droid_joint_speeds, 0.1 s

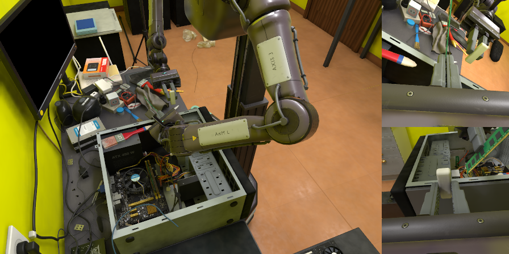R joints 20 59 -93 102 -2 36 -164, 207 -42 210, 1 98 -21, 100 -1 0, 18. L joints 2 56 -49 102 -37 26 39, 284 64 229, -1 -94 -34, -87 -16 46, 0. Torso joints 933. Base. Camera 425 773 901, -24 -65 -72, -94 35 0

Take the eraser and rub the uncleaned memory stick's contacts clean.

[0.00, 0.00, 0.00, 0.00, 0.00, 0.00, 0.00, 0.92, -0.13, -0.28, 0.21, -0.23, -0.26, -0.07, 1.44, 1.00, 0.000, 0.000, 0.000, 0.00]
